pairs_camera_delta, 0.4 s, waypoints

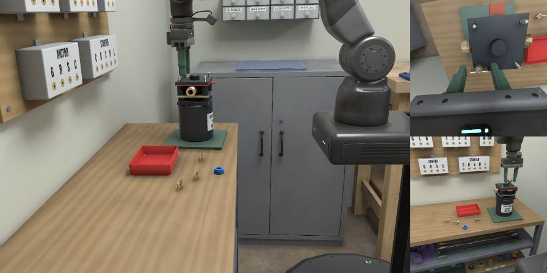R -61 -193 1189, 3 96 29, -15 29 -94, 44. Camera 370, -3 -95 -30

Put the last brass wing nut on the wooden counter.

position x=+0 y=+0 z=-1 grip=-5
